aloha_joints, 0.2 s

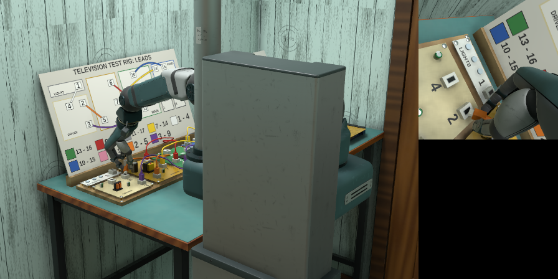R joints -79 88 23 44 -32, 211 735 53, 29 -18 -94, -25 93 -26, 5, tips 15 32 125, 16 61 126, 7 43 74. Torso joints 695. Base. Camera -927 -566 698, 73 61 -31, 65 -76 0
[-1.374, 1.534, 0.402, 0.768, -0.558, 0.05, 0.015, 0.032, 0.125, 0.016, 0.061, 0.126, 0.007, 0.043, 0.074, 0.695, 0.000, 0.000, 0.000]

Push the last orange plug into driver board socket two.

[-1.375, 1.526, 0.419, 0.761, -0.566, 0.00, 0.015, 0.037, 0.125, 0.017, 0.056, 0.126, 0.006, 0.043, 0.074, 0.695, 0.000, 0.000, 0.000]
